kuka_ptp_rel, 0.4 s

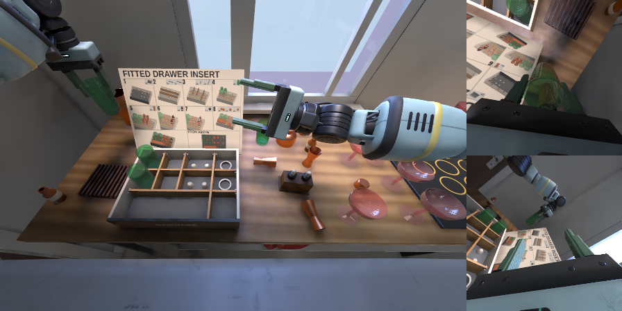R joints 118 48 -102 113 53 20 -38, 511 -19 285, 24 97 11, 30 -18 94, 79. L joints 119 37 -65 50 73 -110 18, 641 410 240, 1 0 -100, -14 99 0, 61. Torso joints 396. Base. Head 0 52. Camera 193 0 493, 62 0 -79, 0 -100 0

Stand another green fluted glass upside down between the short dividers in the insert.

R: PTP_REL {A1 8.31, A2 -4.31, A3 -9.18, A4 -1.46, A5 -2.08, A6 6.41, A7 3.00}
L: PTP_REL {A1 -0.05, A2 0.00, A3 -0.01, A4 0.01, A5 0.00, A6 0.03, A7 0.01}
L: GRIP(51.2)
